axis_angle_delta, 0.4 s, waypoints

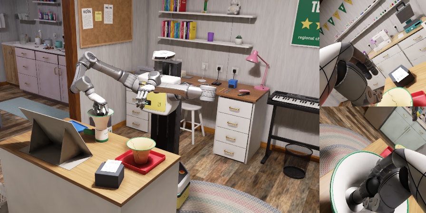R 614 -111 177, 0 0 -100, -14 99 0, 34, tips 14 25 134, 26 75 135, 6 75 134, -11 46 60. L 624 189 299, 49 9 -87, -85 -15 -50, 32, tips 15 -26 134, 25 -75 135, 7 -75 135, -11 -76 131. Base. Camera 2044 1039 881, -84 -43 -33, -46 88 3

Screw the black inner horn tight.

right position: 0.1 0.0 0.1; rotation: 0.58 0.80 0.15 0.3; gripper: 3.6; thumb: 0.0 -0.1 0.0; index: 0.0 0.1 0.0; middle: 0.0 0.1 0.0; ring: 0.0 0.0 0.0
left position: 0.1 0.0 -0.1; gripper: 3.3; thumb: 0.0 0.1 0.0; index: 0.0 0.0 -0.1; ring: 0.0 0.0 0.0
base: 0.0 0.0 0.0
